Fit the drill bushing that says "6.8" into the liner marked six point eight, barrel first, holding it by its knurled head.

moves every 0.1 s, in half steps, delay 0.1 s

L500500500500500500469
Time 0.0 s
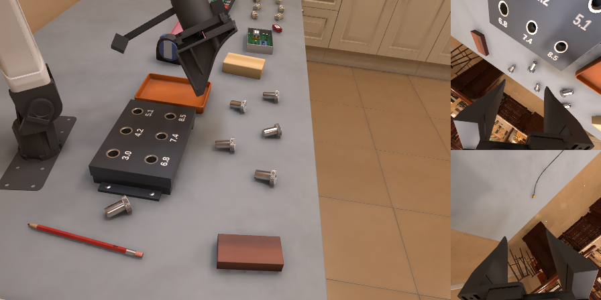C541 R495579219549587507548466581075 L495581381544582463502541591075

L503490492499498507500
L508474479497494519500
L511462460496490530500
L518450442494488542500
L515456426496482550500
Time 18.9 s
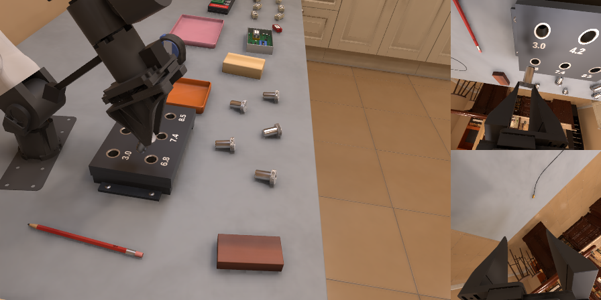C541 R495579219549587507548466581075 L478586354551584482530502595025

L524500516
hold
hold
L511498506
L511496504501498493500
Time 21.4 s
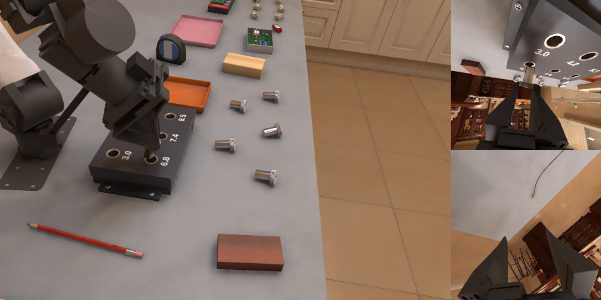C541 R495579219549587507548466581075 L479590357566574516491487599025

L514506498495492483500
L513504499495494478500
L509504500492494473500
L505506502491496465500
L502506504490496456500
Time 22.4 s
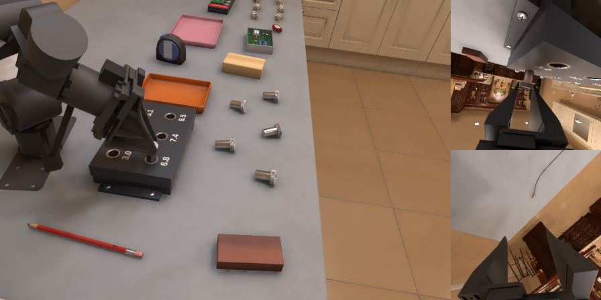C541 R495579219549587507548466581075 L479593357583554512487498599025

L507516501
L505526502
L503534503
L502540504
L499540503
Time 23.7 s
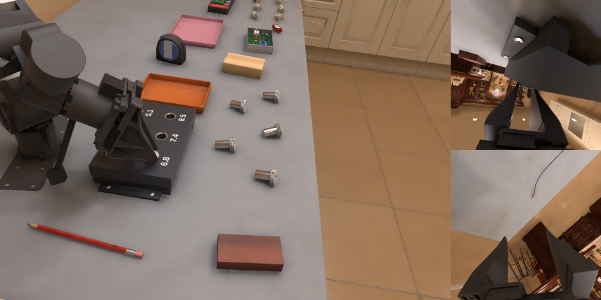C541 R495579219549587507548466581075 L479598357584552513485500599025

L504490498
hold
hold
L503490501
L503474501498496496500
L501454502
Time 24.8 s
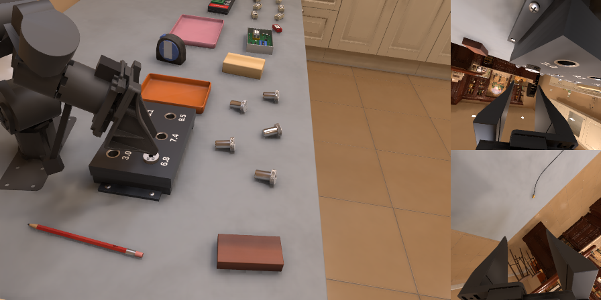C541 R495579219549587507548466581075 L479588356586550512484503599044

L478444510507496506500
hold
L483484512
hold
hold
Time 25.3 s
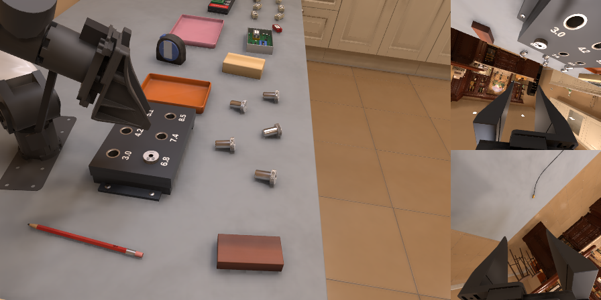C541 R495579219549587507548466581075 L477578356586550512485503599044

L496492506
hold
hold
hold
hold
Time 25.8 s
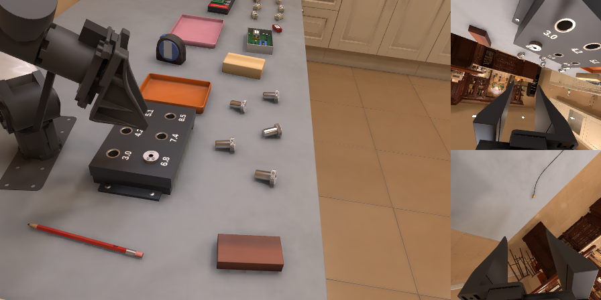C541 R495579219549587507548466581075 L476579357585551513484500599044

hold
hold
hold
hold
hold
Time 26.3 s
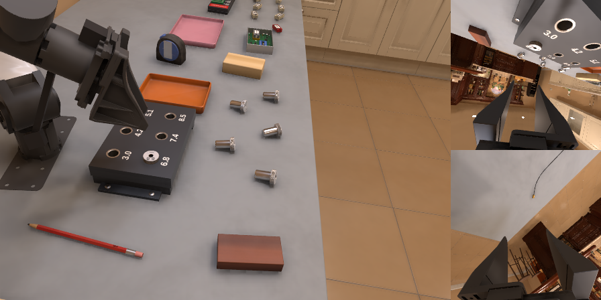C541 R495579219549587507548466581075 L476579357585551513484500599044

done
